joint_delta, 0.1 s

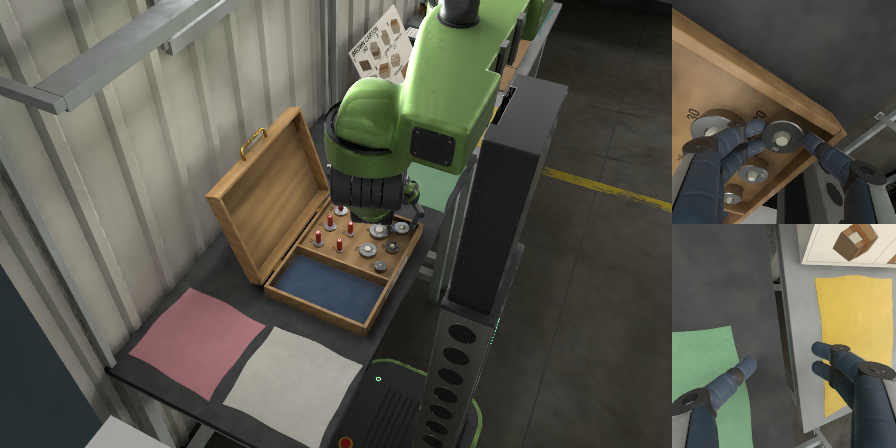R joints 70 30 52 16 -99 16, 316 -750 83, 19 -32 -93, -3 -95 32, 59, tips 0 -39 145, 12 38 147, -12 38 147. L joints -70 33 39 43 -80 92, 178 -293 49, -12 17 -98, -88 -48 2, 38, tips 0 27 145, 12 -28 146, -12 -27 147. Torso joints 812. Base. Camera -202 896 1357, 31 -61 -73, -89 -45 0

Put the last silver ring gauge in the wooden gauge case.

R500501499500500500501t500500500i500500500m500500500 L501504488501506494485t500489497i500509498m500511498 B500500500
